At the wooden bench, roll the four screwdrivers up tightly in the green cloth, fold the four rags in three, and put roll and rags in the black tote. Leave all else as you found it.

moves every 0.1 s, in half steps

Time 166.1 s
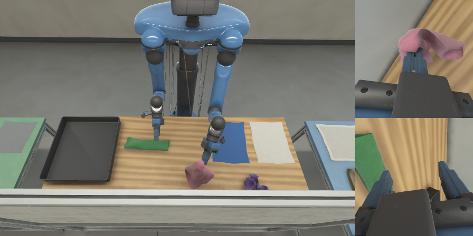C558 R473779388500571429500429429084e469787492 L540752338469562428461561569002e568772436

L492456508478522490500
L490456510476522492500
L490458510476522492500
L490458510478522490500
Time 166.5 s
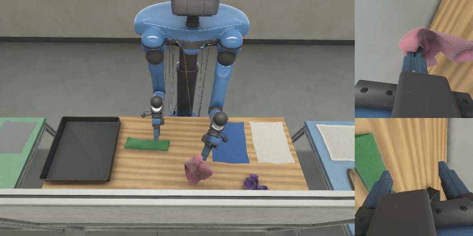C558 R473779388500571429500429429084e469787492 L538743340461552424477575562002e569773437

L490458510478522490500
L490458510478522492500
L488458512478522492500
L488458512478522490500
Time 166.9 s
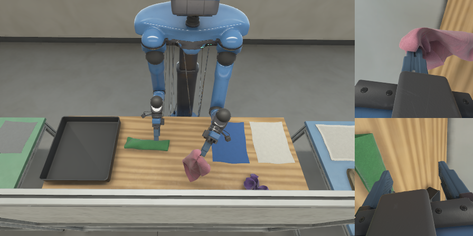C558 R473779388500571429500429429084e469787492 L535734342451542423493585552002e570772436

L490458512478522490500
L490458512478522492500
L488458514478522492500
L488460514478522490500
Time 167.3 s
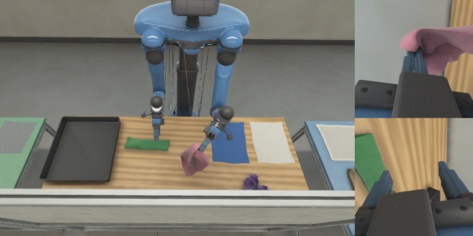C558 R473779388500571429500429429084e469787492 L533725345442533426507593536002e572771434

L490458514478522490500
L490460512478520492500
L492470510484516494500
L494482506490510496500
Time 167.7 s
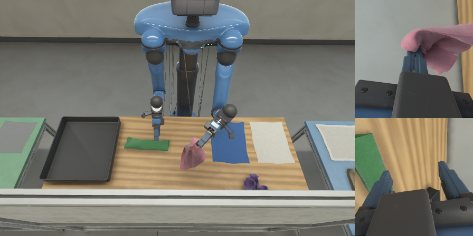C558 R473779388500571429500429429084e469787492 L531717347433527431517596520002e573769431

hold
L500498502
hold
hold
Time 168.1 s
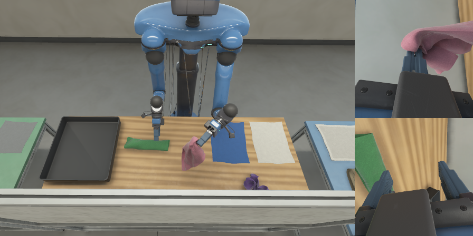C558 R473779388500571429500429429084e469787492 L530716348432526431518597518002e573768430

hold
hold
hold
hold
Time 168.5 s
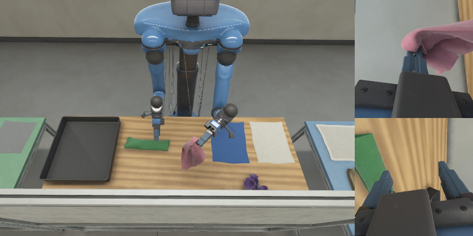C558 R473779388500571429500429429084e469787492 L530716348432526431518597518002e573768430

hold
hold
hold
hold
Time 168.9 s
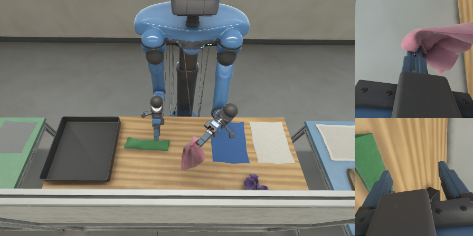C558 R473779388500571429500429429084e469787492 L530716348432526431518597518002e573768430

hold
hold
hold
hold
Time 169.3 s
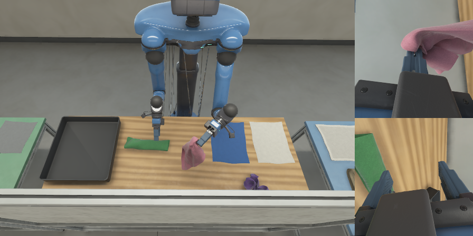C558 R473779388500571429500429429084e469787492 L530716348432526431518597518002e573768430

hold
hold
R504500498498496500500
R508500494494492498494
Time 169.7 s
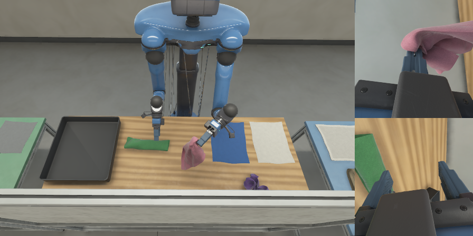C558 R473779388501570429501429430084e469787492 L530716348432526431518597518002e573768430

R514500488488486496500
R518498484484480494490
R522498482482476492500
R522500480480474492485
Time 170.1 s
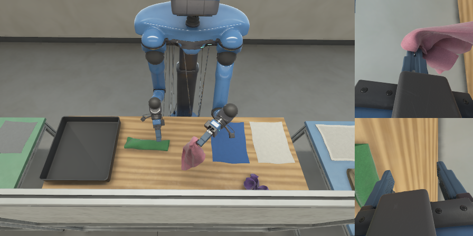C558 R477779384514562423507422438074e470787496 L530716348432526431518597518002e573768430

R522500480480476492500
R524500482480476492496
R524498482482476494500
R522498482482476494495
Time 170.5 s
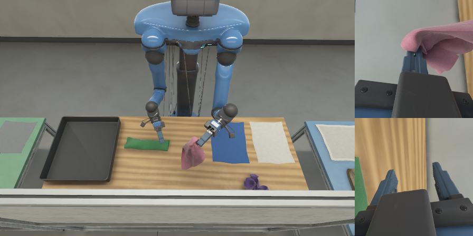C558 R482779380532549419513413452065e471787498 L530716348432526431518597518002e573768430

R522498480480476492500
R522500480480476492496
R522500482482476494500
R522500482482476494496
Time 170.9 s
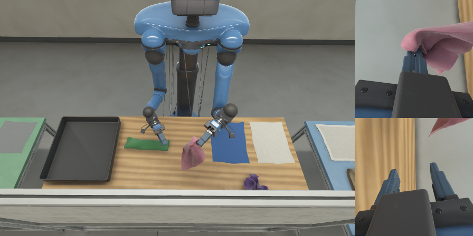C558 R487779376549535420515406468056e471787496 L530716348432526431518597518002e573768430

R522500482482476492500
R522498482482476492500
R516498488486482494500
R510498492492490498500
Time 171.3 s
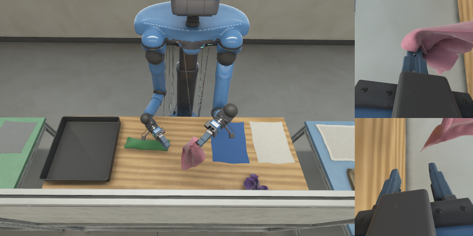C558 R491779372564522426514403483052e471787490 L530716348432526431518597519002e573768430

R504500498496496500500
R502500500498498500497
R500500502500500500497
R500498500500500500497
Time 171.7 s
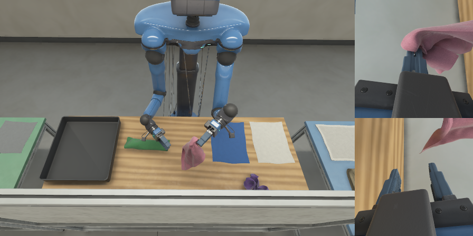C558 R492779371565521427514402485052e470788490 L530716348432526431518597518002e573768430

hold
hold
hold
hold
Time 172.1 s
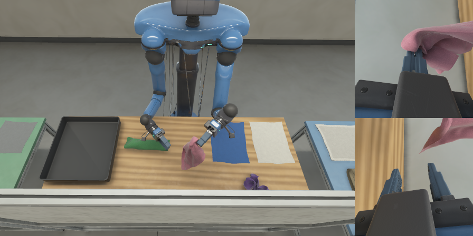C558 R492779371565521427514402485049e470788489 L530716348432526431518597518002e573768430

hold
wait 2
R500496500 L500494500
R500484500e500484500 L500484500e500486500
R500470502e500468502 L500470500e500470502
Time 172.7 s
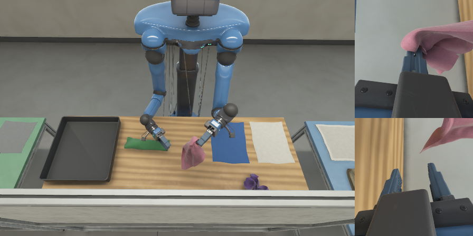C558 R492777371565521427514402485049e470786489 L530714348432526431518597518002e573767430

R500456502e500458500 L500456502e500458500
R500446502e500458498 L500446502e500452494
R500448500e500458498 L500448500e500454494
R500458500e500460500 L500458500e500460500
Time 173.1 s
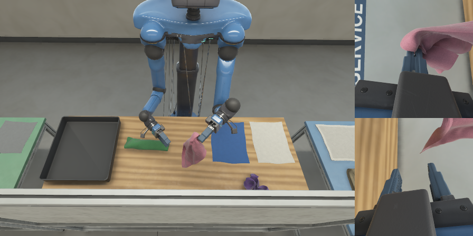C558 R492767371565521427514402485049e470777489 L530703348432526431518597518002e573757429

R500462500e500460500 L500460500e500462502
R500460500e500460500 L500460500e500462502
R500460500e500460500 L500460500e500462502
R500462502e500460502 L500462502e500462504
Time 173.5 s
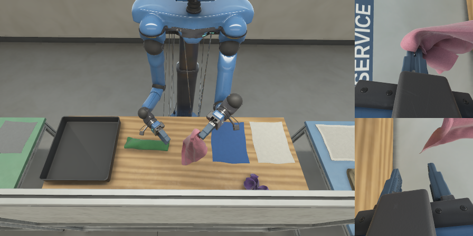C558 R492758371565521427514402485049e470768489 L530695348432526431518597518002e573748429

R500470502e500460504 L500470502e502466508
R500484500e500472504 L500484500e502480510
hold
hold
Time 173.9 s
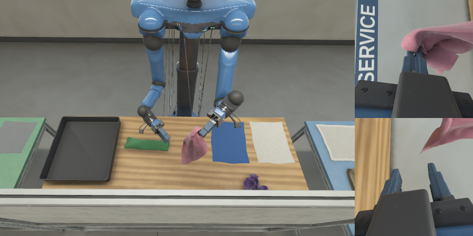C558 R492754371565521427514402485049e470762489 L530691348432526431518597518002e573743431

hold
R500498500
hold
hold
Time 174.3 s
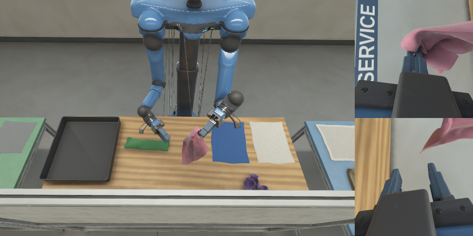C558 R492754371565521427514402485049e470762489 L530691348432526431518597518002e573743430

L500498502
hold
hold
hold
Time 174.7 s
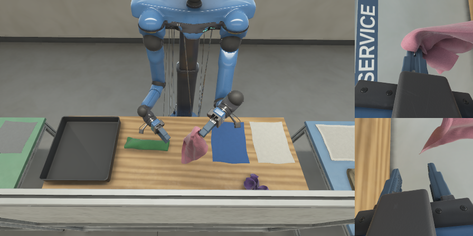C558 R492754371565521427514402485049e470762489 L530691348432526431518597518002e573743430

hold
hold
hold
hold
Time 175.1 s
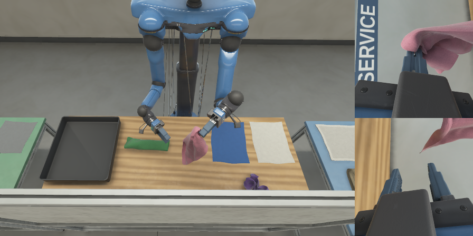C558 R492754371565521427514402485049e470762489 L530691348432526431518597518002e573743430

hold
hold
hold
R498502500502500494500 L498498500
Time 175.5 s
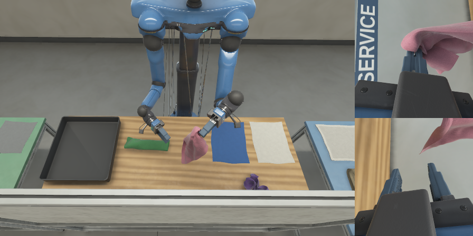C558 R492754371565521427514402485049e470762489 L530691348432526431518597518002e573743430

R496504498504502488500 L498498500498498500500
R494508494504502482500 L494496502498496500500
R494512492506502474500 L492494502500494500500
R494514490508502470500 L490494500500492500500
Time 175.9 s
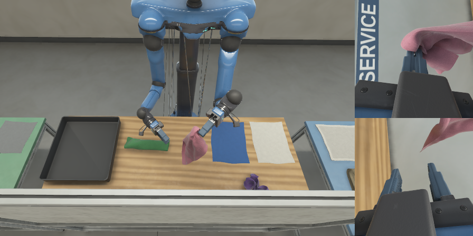C558 R491756370567514427500402481049e470762489 L529690348434525429517597518002e572743431

R494514488510504468500 L492494500500492500500
R494514486510504468500 L492494500500492500500
R496512486508502470497 L492494500500492500500
R498512486508502470497 L492494502500492500500
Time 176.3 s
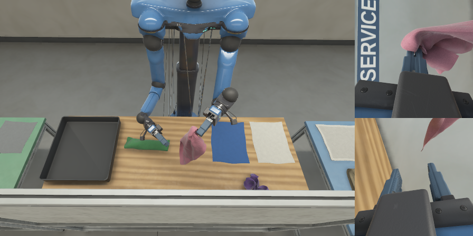C558 R490759367567503426477406475049e470763488 L528689348439526425516597520002e569743431

R498512484508504470500 L492494502500492500500
R500510484508504470500 L492494500500492500500
R500508482508502470500 L492494500498492500500
R498506480508502468500 L490494502498492500500
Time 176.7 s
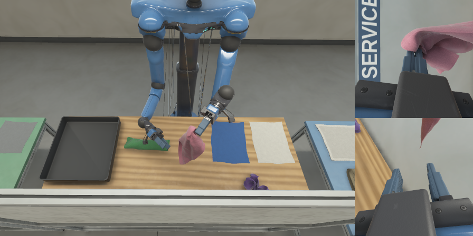C558 R489761363565492425455416470046e469763485 L526688348443525422515597520002e566743431

R498506480508504468500 L492496500500492500500
R500506482508502470500 L492494500500492500500
R502504480508500470497 L492494502500492500500
R502502478508498470497 L492494502500492500500
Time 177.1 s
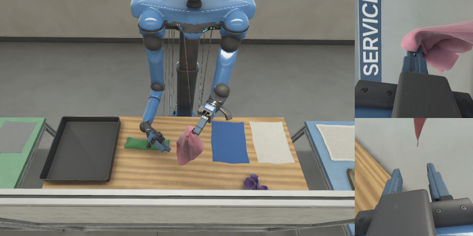C558 R489763359561482423436431466046e469762482 L524687348448525418514597521002e563743431

R504502476508496470500 L492494500500492500500
R508502474508496470500 L492496500500492500500
R510502474508494470500 L490496500500492500500
R512502472506494470500 L492494500500492500500
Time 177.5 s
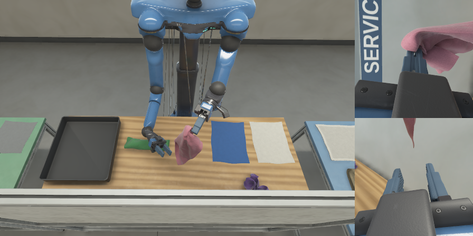C558 R491763353558472424423450459043e468762475 L522686348453525415512597522002e560742432

R514502470506494470500 L492494500500492500500
R518502468508494470500 L492494500500492500500
R520500466508496468497 L492494502500492500500
R520500466508496468497 L492494502500492500500
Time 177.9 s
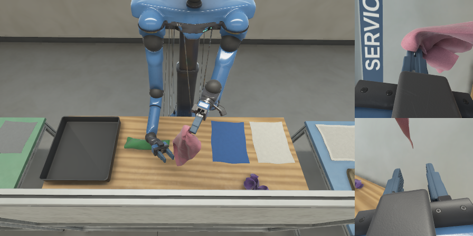C558 R494764346554463424416472454043e468760466 L520685348459526413511597523002e557742432

R520500464506494470500 L492494500500492500500
R522500462506494470500 L492496500500492500500
R524500464508494472500 L492496500498494500500
R518500474506496478500 L494496500498496500500
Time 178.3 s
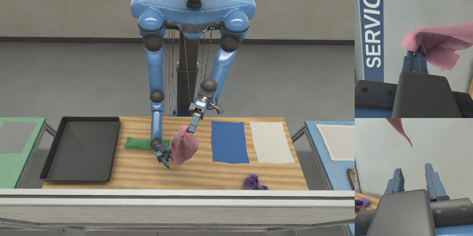C558 R499764338547455424414494449040e470757455 L518684348464525410510597523002e554741432

R510500484502498486500 L498496502500496500500
R506500494 L498498502
hold
hold
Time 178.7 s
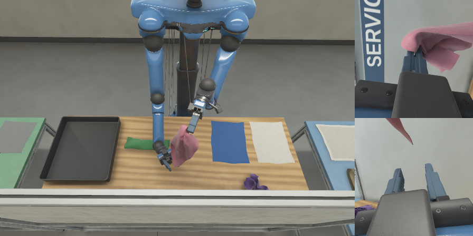C558 R501764335545453424414500449040e471756451 L518684348465525410509597524002e553741432

hold
hold
hold
hold
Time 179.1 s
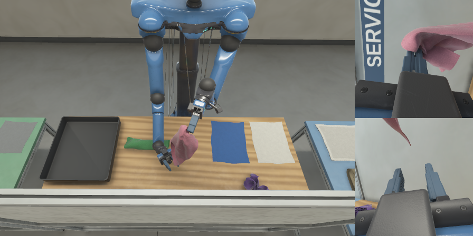C558 R501764336545453424414500449040e471756452 L518684348465525410509597524002e553741432

R500498500
hold
hold
hold
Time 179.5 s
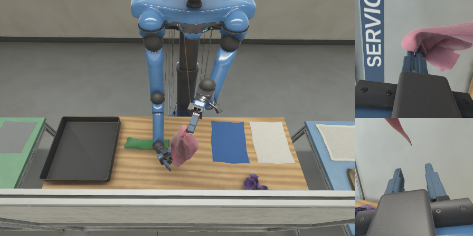C558 R501764335545453424414500449040e471756451 L518684348465525410509597524002e553741432

hold
hold
hold
hold
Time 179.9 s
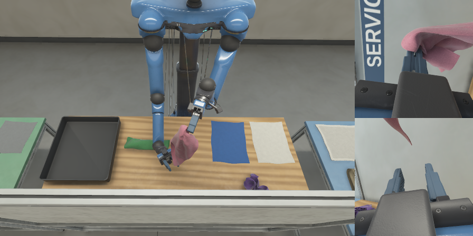C558 R501764335545453424414500449040e471756451 L518684348465525410509597524002e553741432

hold
hold
hold
hold
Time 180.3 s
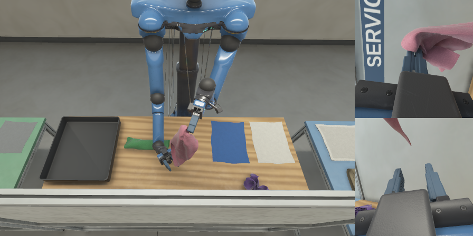C558 R501764335545453424414500449040e471756451 L518684348465525410509597524002e553741432

hold
hold
hold
hold
hold
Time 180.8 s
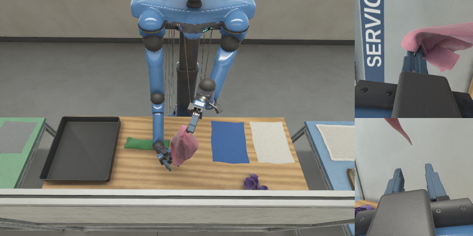C558 R501764335545453424414500449040e471756451 L518684348465525410509597524002e553741432

hold
hold
hold
hold
hold
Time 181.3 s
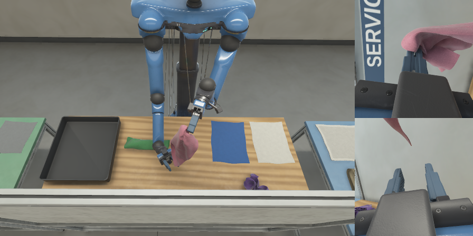C558 R501764335545453424414500449040e471756451 L518684348465525410509597524002e553741432

hold
hold
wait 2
R502496500
R504490498502500500503
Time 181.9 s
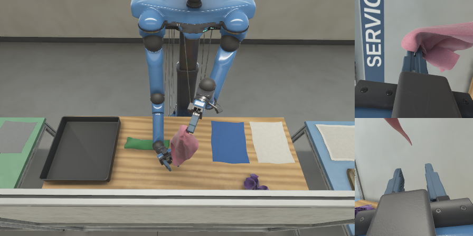C558 R501763335545453424414500449040e471756452 L518684348465525410509597524002e553741432

R508480496
R510474496500500500504
R510472496
R506472496
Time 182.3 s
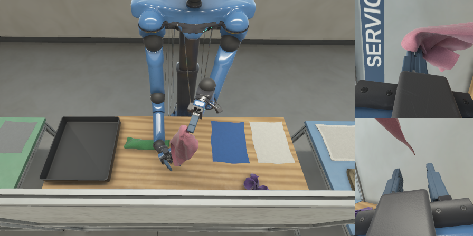C558 R503758334545453424414500449044e472756453 L518684348465525410509597524002e553741432

R504472496
R502472498
R502474498
R502476498
